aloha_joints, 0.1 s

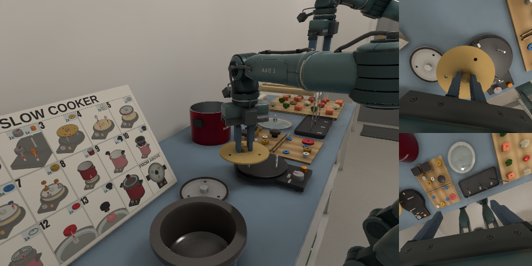R joints 111 9 -88 86 -69 97 -102, 416 27 286, 0 0 -100, 0 -100 0, 110. L joints 86 78 -90 97 89 -86 -15, 422 445 102, -1 0 -100, -57 -82 1, 20. Torso joints 412. Base. Camera 74 949 399, 66 -64 -38, -71 -70 -4
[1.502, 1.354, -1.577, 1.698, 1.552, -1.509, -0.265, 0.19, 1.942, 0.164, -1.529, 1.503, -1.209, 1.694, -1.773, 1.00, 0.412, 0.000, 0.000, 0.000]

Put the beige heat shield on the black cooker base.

[1.500, 1.352, -1.575, 1.714, 1.550, -1.510, -0.247, 0.00, 1.942, 0.165, -1.528, 1.503, -1.209, 1.694, -1.773, 1.00, 0.412, 0.000, 0.000, 0.000]
